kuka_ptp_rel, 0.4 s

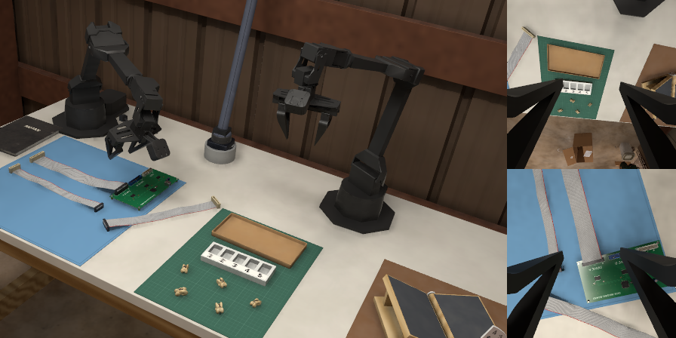R joints 56 34 64 -13 106 -19, 339 -139 923, -5 -45 -89, -96 27 -8, 66. L joints 32 -13 90 -3 104 34, 302 330 1101, 2 4 -100, -4 100 4, 66. Camera 1460 620 1692, -82 -28 -50, -39 92 12

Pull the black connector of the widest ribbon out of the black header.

R: PTP_REL {A1 1.39, A2 6.56, A3 -2.55, A4 -3.08, A5 -1.80, A6 -9.50}
